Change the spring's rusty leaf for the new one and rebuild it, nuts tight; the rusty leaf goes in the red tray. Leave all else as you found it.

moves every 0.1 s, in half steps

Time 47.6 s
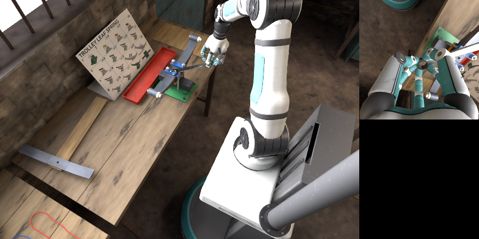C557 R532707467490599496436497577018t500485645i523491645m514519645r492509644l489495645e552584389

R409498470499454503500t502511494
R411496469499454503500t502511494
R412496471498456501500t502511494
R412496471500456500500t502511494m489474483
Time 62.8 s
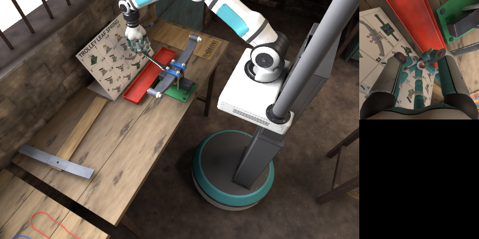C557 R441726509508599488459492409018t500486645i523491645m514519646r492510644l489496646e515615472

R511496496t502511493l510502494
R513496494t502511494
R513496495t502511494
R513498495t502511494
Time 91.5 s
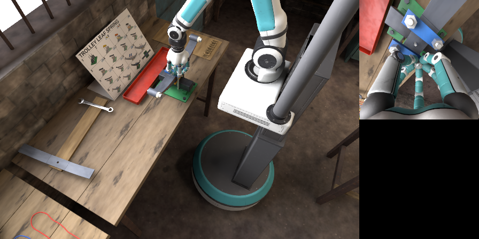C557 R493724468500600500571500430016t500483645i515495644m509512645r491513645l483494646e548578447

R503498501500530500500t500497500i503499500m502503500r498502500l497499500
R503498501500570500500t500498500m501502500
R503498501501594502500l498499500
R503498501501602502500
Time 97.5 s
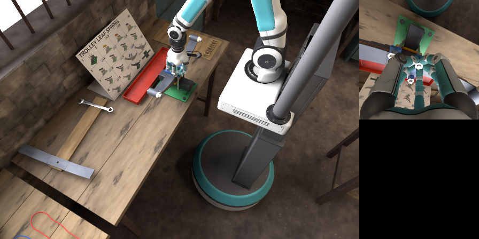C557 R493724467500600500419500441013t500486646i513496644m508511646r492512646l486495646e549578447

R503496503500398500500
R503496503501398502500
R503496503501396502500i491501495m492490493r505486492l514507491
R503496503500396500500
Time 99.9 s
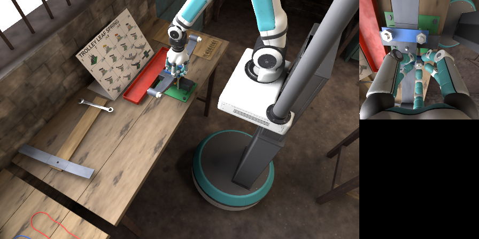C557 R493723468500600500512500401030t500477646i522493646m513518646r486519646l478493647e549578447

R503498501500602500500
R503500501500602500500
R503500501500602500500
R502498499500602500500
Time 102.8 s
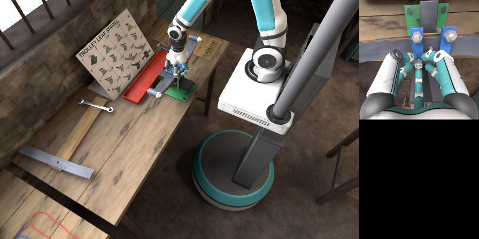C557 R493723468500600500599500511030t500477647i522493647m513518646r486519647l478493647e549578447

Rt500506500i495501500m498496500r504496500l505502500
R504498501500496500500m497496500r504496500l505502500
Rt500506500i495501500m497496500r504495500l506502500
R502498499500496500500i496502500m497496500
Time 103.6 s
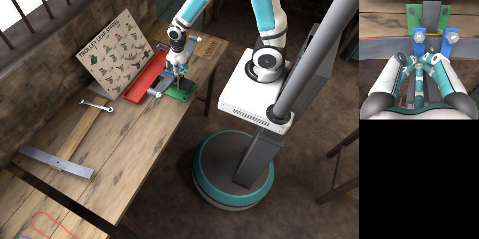C557 R493724468501600500598499518014t500485646i514496645m509512645r491513646l485495646e548578447

R503496501500416500500t500506497i493502496m496495497r505493496
R504496501501400502500i492502496r505492495l509504495
R504496501498398501500t500507496i491502495m495493496r507491494l510504494
R504496501500396500500t500509495i489503494m494492494r507489493l512505493
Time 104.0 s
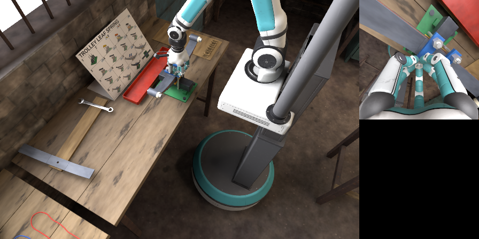C557 R493724468500600500564500577014t500485646i514496645m509512645r491513646l486495646e548578447

R504496501500396500500i488503493m493492494
R504496501500398500500r507489493
R505496502500398500500
R505496502500396500500
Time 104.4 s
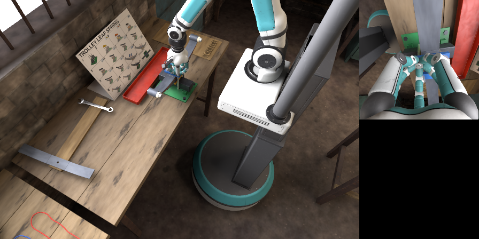C557 R493724468500600501491499600013t500485646i514495645m509511645r492512645l486495645e549578447

R504496501500396500500
R504496501500396500500
R505496502499396498500
R505496502499396498500
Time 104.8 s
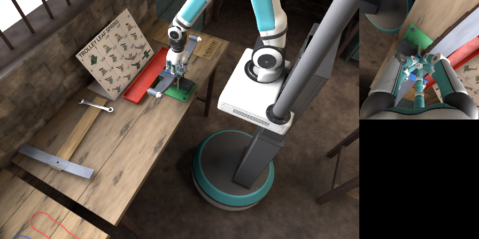C557 R493723468500600500422500563013t500486646i514496645m509511645r492512646l486495645e549578447

R505496502500398500500
R505496502500398500500
R505496502500396500500
R505496502500396500500
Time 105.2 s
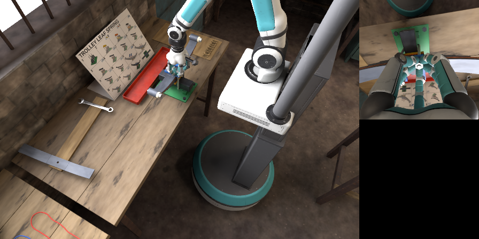C557 R493723468500600500401500489014t500486645i514496645m509512645r491513646l486495645e549578447

R505496502500396500500
R503496503500396500500
R503496503500398500500
R503496503500398500500
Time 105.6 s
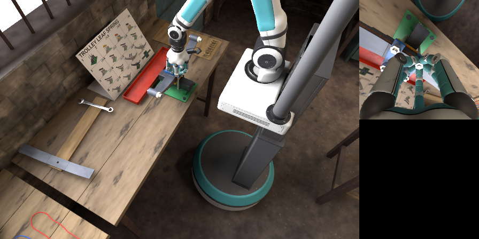C557 R493723468500600500438500422014t500486645i514496645m509512645r491513646l486496645e549578447

R503496503500396500500
R503496503500396500500
R503496503500398500500i489502494m492493495r508488492l511505493
R503496503500398500500
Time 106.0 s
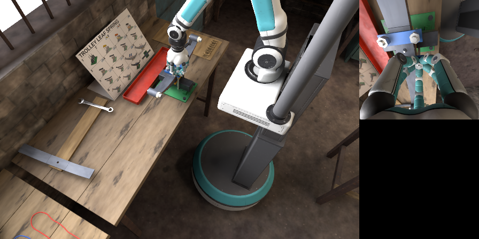C557 R493723468500600500511500401014t500486645i513496645m509512645r491513646l486496646e549578447

R503496503501396502500
R503496501501402502500
R503496501500412500500
R503496501500440500500i489501494l512506492
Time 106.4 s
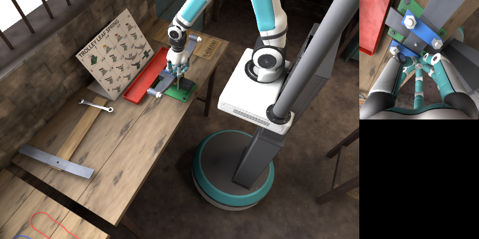C557 R493723468500600500575500434013t500486645i513496645m508512645r491513646l485495646e549578447

R503496501500474500500
Rt500507496i492501495m495494496r507490493l510506494
Rt500505497i494500496m496496497r506492494l508505495
hold
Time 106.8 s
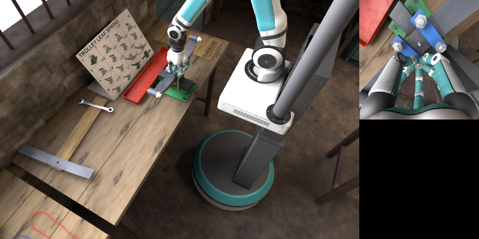C557 R493723468500600500582499443014t500486646i513496645m509512645r491513646l485496646e549578447

Ri494500497
Ri494501497
R503494503
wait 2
R503496503501502502500t500504498i495501498m496496497r505493496l507504496
Rt500501499i499500499m499499499r501498499l502501499
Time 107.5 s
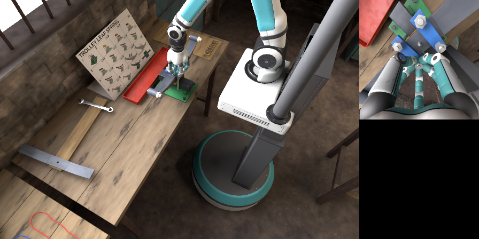C557 R493723468500600500582500443015t500486645i513495645m509512645r491513646l485496646e549578447

R503494501500504500500t500499500i501500500m500501500r500501500l499500500
R503496501m501501500
R503498501500502500500t500499500i501500500r500500499l499500500
R504498501500510500500t500499500i502499500m501501500r500500499
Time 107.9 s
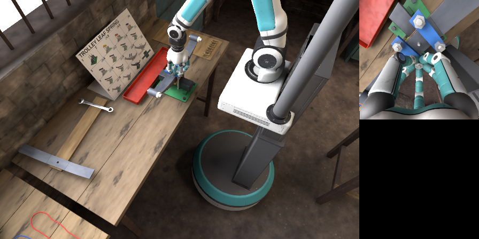C557 R493723468500600500580500440018t500484646i514495645m510514645r490515646l483495646e549578447

R504498501500546500500t500496500i504499500m502502500r498502499l497499499
R503498501500584500500t500496500m502503500r497503500l496499500
R503498501500600500500t500496500i503499500
R503498501500602500500t500497501i503499501m502502501l497498501
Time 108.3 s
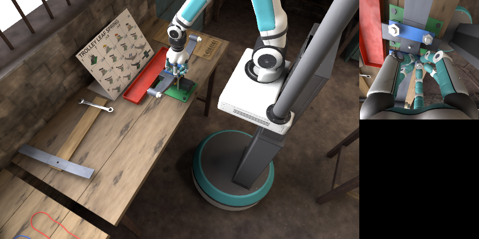C557 R493723468500600500530500405025t500480646i518494645m512516645r487518646l480494646e549578447

R504498501500602500500t500497501i503499502m502502501
R504498501500602500500i503499502
R503498501500604500500
R503500501500604500500t500499500i502500500m501501500
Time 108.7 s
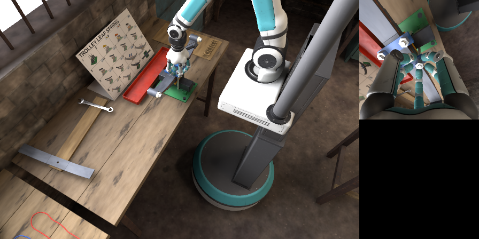C557 R493723468500600500454500411029t500478647i521493647m513518646r487518646l479493646e549578447

R503500501500602500500l499500500
R502498499500602500500i501500500
R502498499500602500500
R503498501500604500500
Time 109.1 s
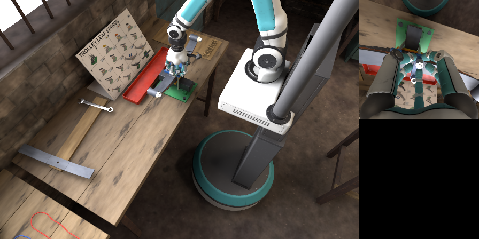C557 R493723468500600500405500470030t500477646i522493646m514518646r487518646l478493646e549578447

R503498501500604500500
R503498501501602502500
R504498501501602502500
R504498501500602500500
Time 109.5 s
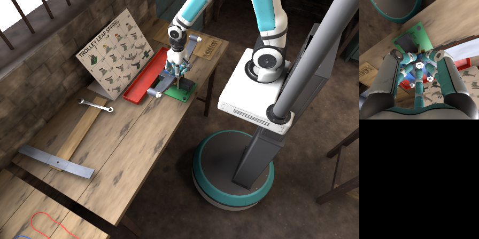C557 R493723468500600500411500546030t500477646i522493647m514518646r487518646l478493646e549577447

R503498501500602500500
R503498501500604500500
R503498501500604500500
R503498501500602500500
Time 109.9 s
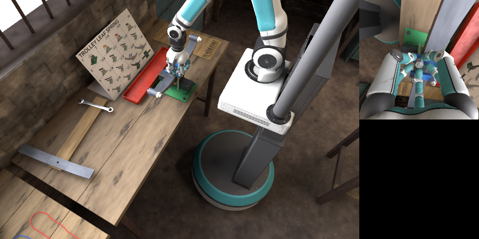C557 R493723468501600500470500595030t500477646i522493647m514518646r487518646l478493646e549578447

R503500501500602500500
R503500501501602502500
R503498501501602502500
R504496499500604500500
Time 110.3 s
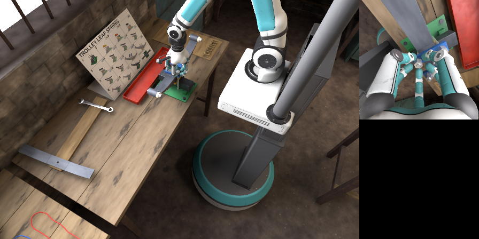C557 R493723468500600500546500589030t500477646i522493647m514518646r487518646l478493646e549578447

R504498499500604500500
R503498501501602502500
R503498501501596502500
R503498501500586500500
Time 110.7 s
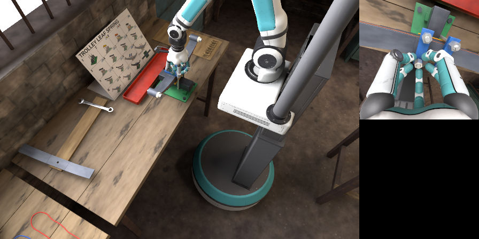C557 R493723468500600500594500533030t500477646i522493647m514518646r487518646l478493646e549577447

R503500501500560500500
R503500501500526500500
hold
hold
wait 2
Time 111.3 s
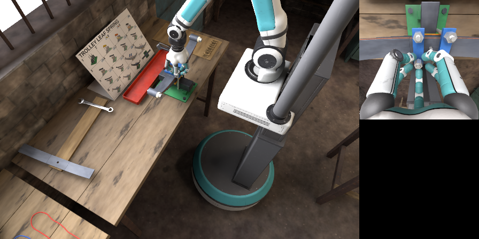C557 R493723468500600500599500515030t500477646i522493647m514518646r487518646l478493646e549578447

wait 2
Rt500502500i498501500m499499500r500499500l502500500
R504500499500498500500t500505500i495502500m497497500r502497500l505501500
R504500499500496500500
R503498501t500505500i495501500m497497500r502497500l505502500
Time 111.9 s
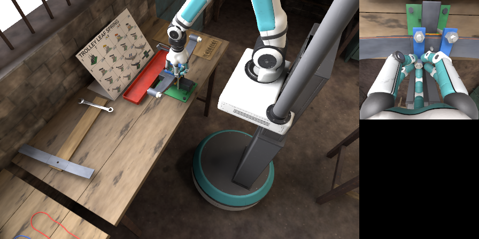C557 R493723468501600500599499517023t500481646i518494647m512516646r488516646l482494647e549578447

R503498501498496501500t500505500i495501500m497496500r503497500l505502500
Rr503497500
R503498501500498500500t500501500i499501500m500499500r501500500l501500500
R504498501500490500500t500504497i494502496m497496497r503496497l506502496
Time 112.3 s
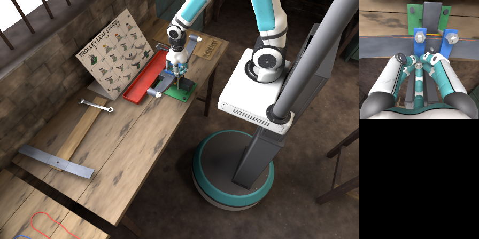C557 R493723468501600500598500519017t500484647i515495647m510514647r490514646l484495647e549578447

R504498501501454502500t500508495i489504493m494492494r506492494l511503493
R503498501501416502500i488504493m494491494r506491494l512504493
R503496501500400500500t500509495i487504492m494490493r507491494l512505492
R505496502500398500500m494490493l513505492
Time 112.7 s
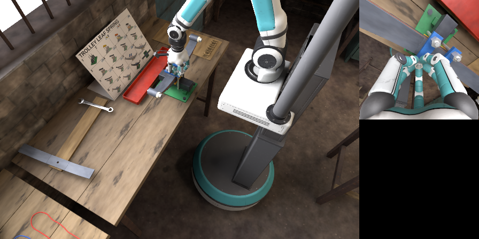C557 R493723468500600500569500573014t500485646i514495646m508512645r491512645l486495646e549578447

R505496502500396500500
R504496501500396500500l512505493
R504496501500396500500i487504492m494491494
R505496502500396500500
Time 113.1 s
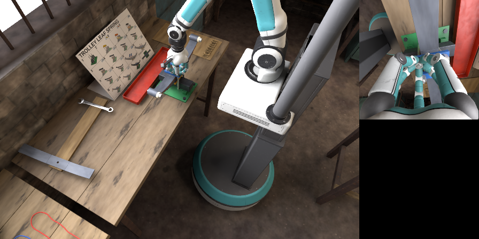C557 R493723468500600500496500600013t500485646i514495646m509512645r491512645l487495645e549578447

R505494502500396500500
R505494502500398500500
R505496502500398500500
R505494502500396500500
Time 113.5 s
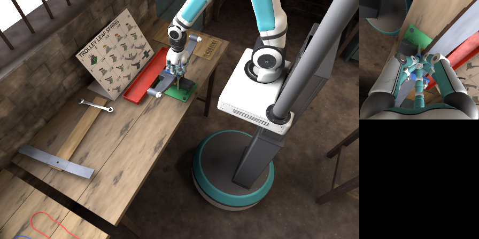C557 R493723468500600500426500568014t500486646i514495646m509512645r491512645l487495645e549578447

R503494503500396500500
R503494503500396500500
R503494503500396500500
R503494503500398500500
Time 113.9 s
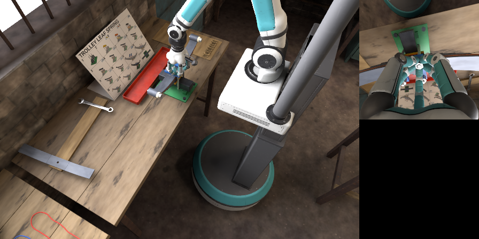C557 R493723468500600500400500495014t500486645i514495646m509513645r492512645l487496645e549578447

R503494503500398500500
R503496501500396500500
R503498501500396500500m493489493r507492494
R503498501500396500500
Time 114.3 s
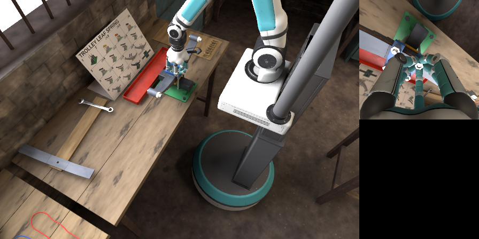C557 R493722468500600500433500426014t500486645i514495646m509513645r492512645l487496645e549577447

R503498501501396502500
R504498501501398502500
R504498501500398500500
R503498501500396500500
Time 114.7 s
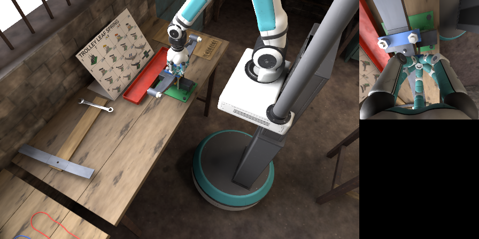C557 R493722468500600500506500400014t500486645i514495646m509513645r492512645l487496645e549577447

R503498501500396500500
R503496501500398500500
R504496501500404500500
R503498501501412502500
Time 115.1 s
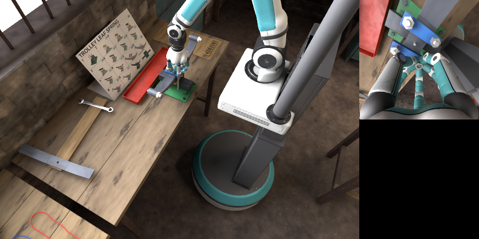C557 R493722468500600500572500431014t500486645i514495646m509512645r492512645l487496645e550577446

R503498501501440502500
R504498501500474500500
hold
hold
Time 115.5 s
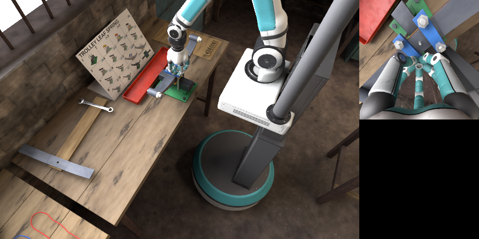C557 R493722468500600500585500447014t500486645i514495646m509512645r492512645l487496645e550577446

R503488503
R503478503
R504474501
R504478501i487505492
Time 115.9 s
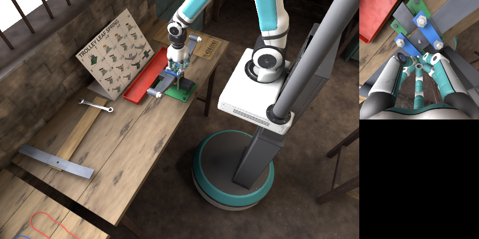C557 R494718468500600500584500446014t500486645i514495646m509512645r492512645l487496645e552576445

R503486501
hold
hold
hold
R503480503500502500500
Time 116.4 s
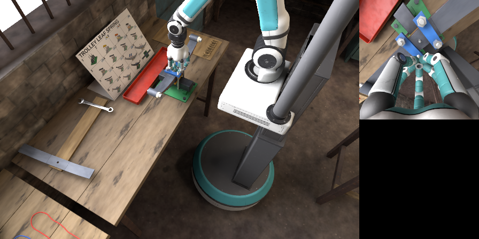C557 R493717468500600500584500446014t500486645i514495646m509512645r492512645l487496645e554576445

R506460511500508500500
R515450539500528500500
R524452570500550500500
R530468593500566500500
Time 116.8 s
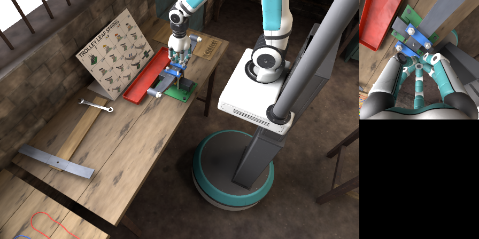C557 R496708476500600500571500430014t500486645i514495646m509512645r492512645l487496645e561573444

R535484604500574500500
R535494609500578500500
R537498608500580500500
R537500608502580499500i487506492l512503493
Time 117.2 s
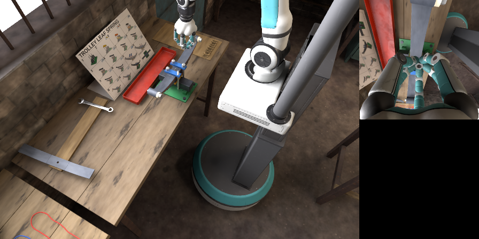C557 R503706499499600499520499402014t500486645i514495646m509512645r492512645l487496645e561574451

R536500610501578497500
R536500610501578497500
R537500608502580499500
R537500608502580499500
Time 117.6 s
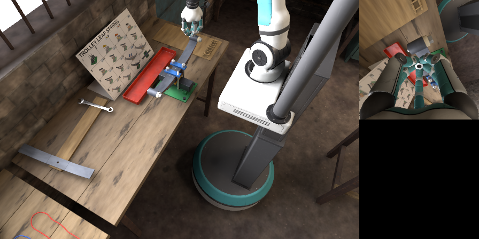C557 R511706523500600499461499408014t500486645i514495646m509512645r492512645l487496645e560578462

R537500608502578499500
R536500606502578499500
R536498606502578499500
R536498606502578499500
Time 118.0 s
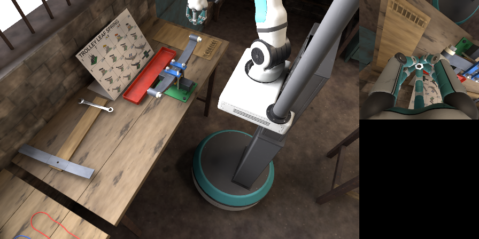C557 R519706547500600499415499447014t500486645i514495646m509512645r492512645l487496645e559584475

R536500606502578499500
R536504606502578499500
R533514603500578500500
R530536593500570500500
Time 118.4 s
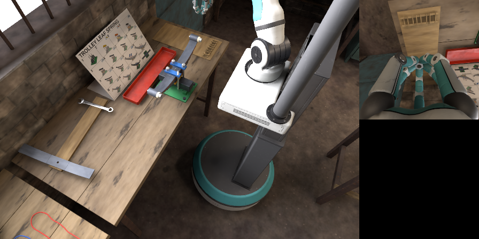C557 R526707571500600499400500504014t500486645i514495646m509512645r492512645l487496645e560593490

R527560580502560499500
R521584554502542499500
R512600530502524499500
R504608511502512499500
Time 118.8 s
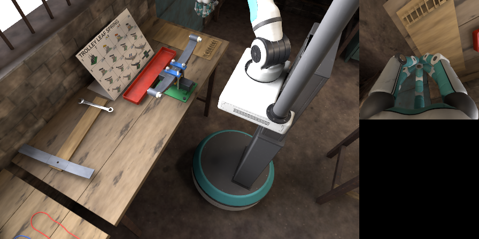C557 R531725584500600499407501537014t500486645i514495646m509512645r492512645l487496645e559608503

R500610500
R501608496t501508496l511504494
R501600496503498501500
R501580496
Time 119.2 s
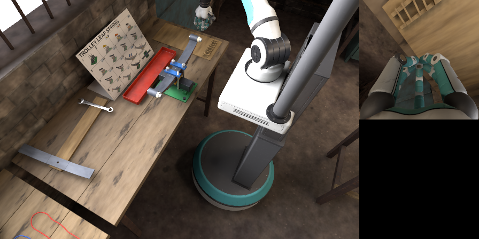C557 R531749585500600499408501538014t500486645i514495646m509512645r492512645l487496646e556622510

R501558496
R499538498
R499526498
R501512496
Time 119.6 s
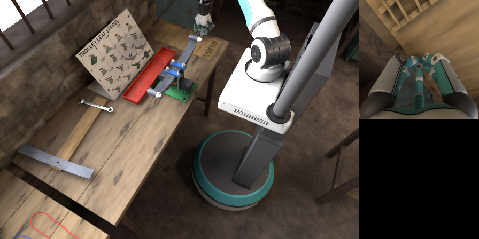C557 R531760585500600500408500538014t500486646i514495646m509512645r492512645l487496646e555629513

R501502497
R501498497
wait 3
R499496496
hold
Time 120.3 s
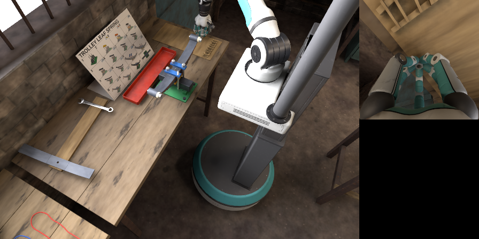C557 R531760585500600500408500538014t500486646i514495646m509512645r492512645l487496646e555629513

R501496496
hold
hold
hold
R499498498500502500500t500504498i493503496m496494497r504496497l506502497
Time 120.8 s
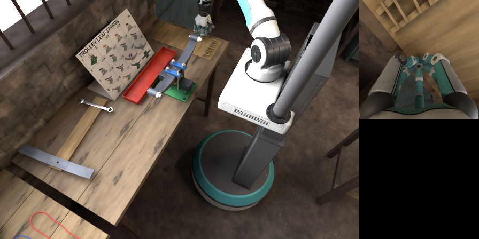C557 R531760584500600500408500538014t500486646i514495646m509512645r492512645l487496646e555629513

Rt500501500i499500500m500499500r500499500l501500500
R501498497500502500500t500499500i501500500m500501500r500501500l499500500
R501498497500504500500r500501500
Rt500499499i501500499m500500499r500501499l499500499
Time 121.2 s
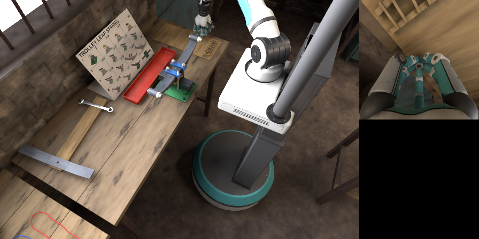C557 R531760584500600500408500540017t500485646i516495646m510514646r491514646l485495646e555629513

Rt500499499m501501499r499501499
Rt500494500i505498500m503504500r497504500l495498500
Rt500492501i507498501m505507501r495506501l493497501
Rm504506501
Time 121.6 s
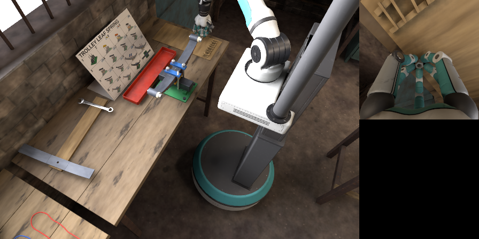C557 R531760584500600499409500541025t500480646i519494646m512517646r488517645l481494646e555629513

Rm502503501
R501488497t500501500i499500500m500499500r499500501l501500500
R501470497t500505498i493502497m497495498r503495498l507502497
R501444497t500501500i499500500m500499500r500500501l501501500
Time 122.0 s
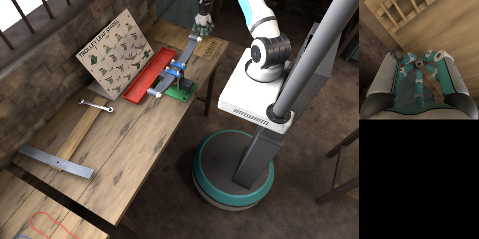C557 R531758584500600500409500541030t500478646i521493646m514519646r486519646l480493646e555627512

R501420497r500501500
R501402497t500502500i497501499m498497499r502497499l503501499
R501394497t500500501i501500501m500500501r500500501l498499501
R499390496t500501499i498501499m499499499r501498499l502500499
